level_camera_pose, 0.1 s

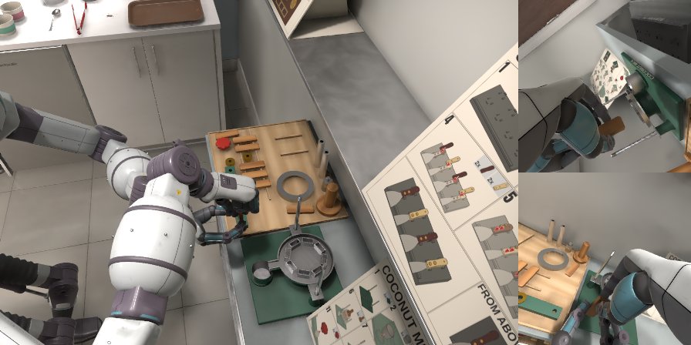R -34 831 589, 8 99 7, 99 -8 9, 0, tips 22 44 153, 24 70 155, 9 55 89. L -43 877 589, 98 1 21, -21 0 98, 25, tips 22 -34 153, 30 -78 155, 5 -80 154. Base. Camera 1027, 1 76 65, 100 -2 0
R492708397508599507599492509000t500500500i500500500m500500500 L489719397598501521479500598025t500500500i500500500m500500500 B500500500

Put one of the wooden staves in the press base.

R491708397508599507599492509001t501510497i502489497m500500496 L489719397598501521479500598026i500499500m500499500
